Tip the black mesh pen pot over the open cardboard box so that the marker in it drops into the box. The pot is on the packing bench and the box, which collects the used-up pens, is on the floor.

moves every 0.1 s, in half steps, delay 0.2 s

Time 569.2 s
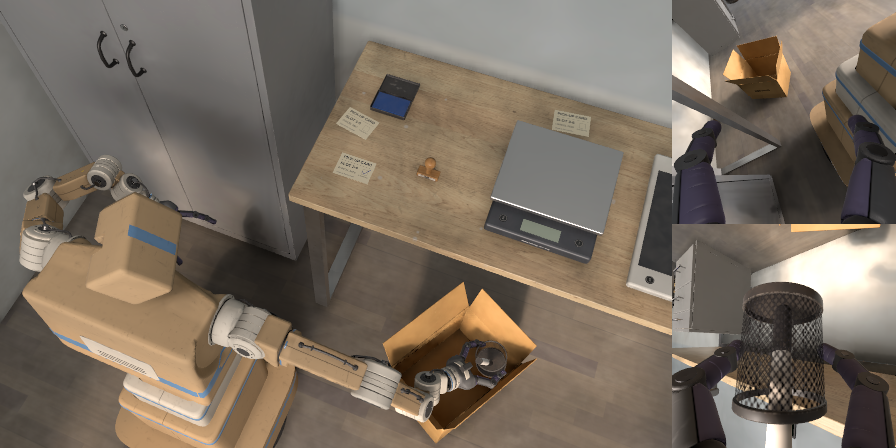C562 R596935380580541545451500587072t500453646i500542646e514857342 L392914459570562464436531429126t500575646i500426647e292886480

R497536500e503540506 L499538499e503546506
R499532499e503536506 L499534499e505544507
R499526499e505530507 L499528499e505540510
R497522500e505524507 L497524500e505532507
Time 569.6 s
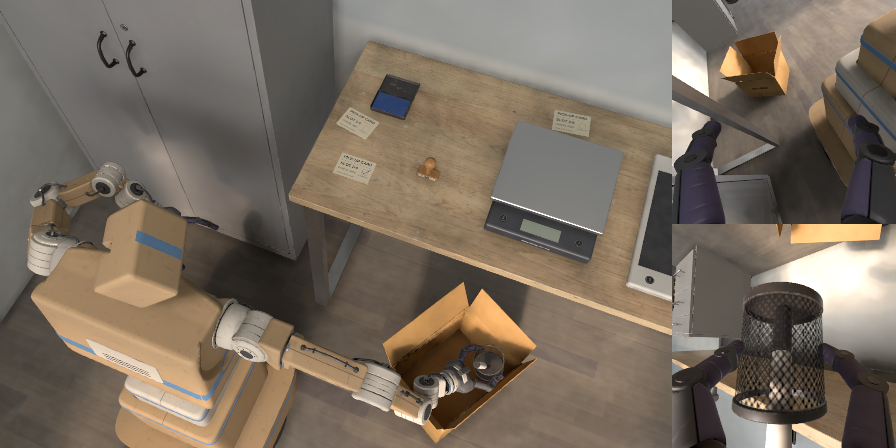C562 R596945380580540545451501587072t500453646i500542646e515867343 L392923459570562464436531429126t500575646i500426647e293897481

R497514500e502518504 L497516500e503522503
R499506499e501512501 L499508499e503512500
L497504497e503508500
Le501504501
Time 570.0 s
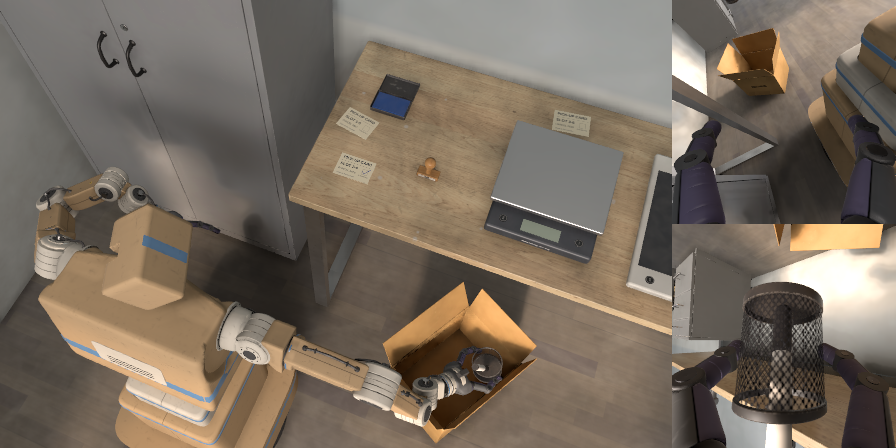C562 R596949380580540545451501587072t500453646i500542646e516871345 L392928460570562464436531429126t500575646i500426647e293902482

hold
hold
hold
R497496500489500498500 L499500499
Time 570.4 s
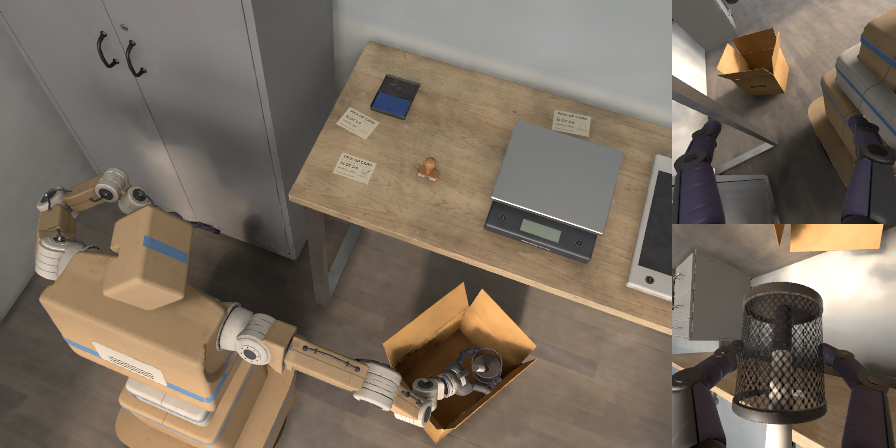C562 R596950380580540545451500587072t500453646i500542646e516871345 L392928459570562464436531429126t500575646i500426647e293903482

R497496500477498498500
R497496500470496497500
R497500500466496496500
R500502500463496496500
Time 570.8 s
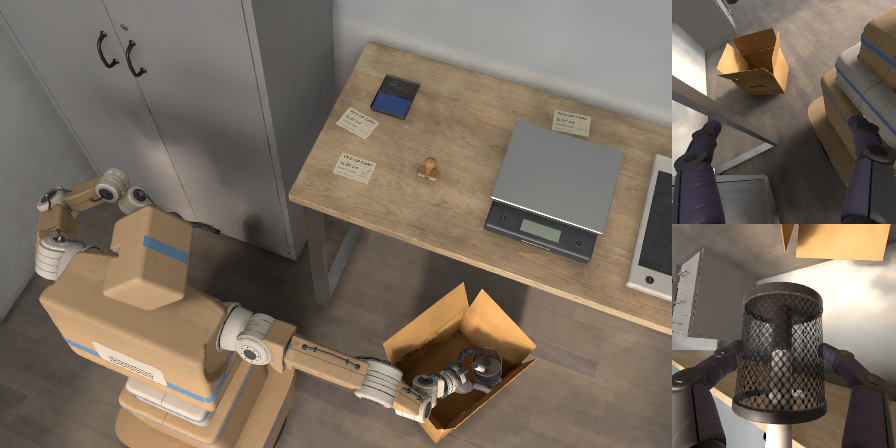C562 R596950380580545540450513585072t500453646i500542646e517868346 L392928459570562464436531429126t500575646i500426647e293903482

R500504500462496498500
R503502500463496496500
R504502498464498497500
R506502497464498497500
